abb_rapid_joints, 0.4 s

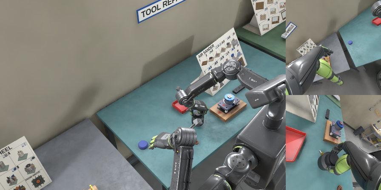R joints 98 10 -119 76 -76 102 -1, 467 -128 946, 0 0 -100, -47 -88 0, 45, tips 16 16 124, 24 76 125, 6 77 125, -10 42 57, -22 41 52. L joints 96 88 -39 130 103 -106 44, 291 342 1248, 0 0 -100, -100 0 0, 96, tips 15 12 123, 21 -106 124, 4 -106 125, -13 -107 122, -28 -104 102. Torso joints 471. Base. Camera -199 862 2266, 55 -47 -69, -72 -69 -10
T_ROB_R: MoveAbsJ [97.5,9.9,-119.0,76.4,-75.7,102.2,-0.8], vmax, fine, tool0;
T_ROB_R: g_MoveTo 45.1;
T_ROB_R: Set_thumb [15.6,16.2,124.3];
T_ROB_R: Set_index [24.1,76.0,125.1];
T_ROB_R: Set_middle [6.1,76.8,125.1];
T_ROB_R: Set_ring [-10.2,42.0,56.8];
T_ROB_R: Set_little [-21.7,41.4,51.7];
T_ROB_L: MoveAbsJ [96.4,87.7,-39.2,130.5,102.6,-106.0,44.0], vmax, fine, tool0;
T_ROB_L: g_MoveTo 96.0;
T_ROB_L: Set_thumb [15.1,12.0,123.1];
T_ROB_L: Set_index [21.1,-105.7,124.2];
T_ROB_L: Set_middle [4.0,-106.2,125.3];
T_ROB_L: Set_ring [-12.6,-106.9,121.5];
T_ROB_L: Set_little [-28.2,-104.4,102.2];
Set_torso [470.9];
Set_base [0.0,0.0,0.0];

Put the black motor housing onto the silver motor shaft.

T_ROB_R: MoveAbsJ [108.8,19.3,-119.5,98.6,-86.2,100.8,-17.9], vmax, fine, tool0;
T_ROB_R: g_MoveTo 30.2;
T_ROB_R: Set_thumb [17.5,45.0,117.2];
T_ROB_R: Set_index [21.8,60.6,122.2];
T_ROB_R: Set_middle [5.8,62.4,121.3];
T_ROB_R: Set_ring [-10.1,42.9,55.9];
T_ROB_R: Set_little [-21.6,42.3,50.8];
T_ROB_L: MoveAbsJ [96.5,87.5,-39.1,130.4,102.6,-106.3,44.1], vmax, fine, tool0;
T_ROB_L: Set_thumb [15.0,12.0,123.1];
Set_base [0.1,-0.1,0.0];
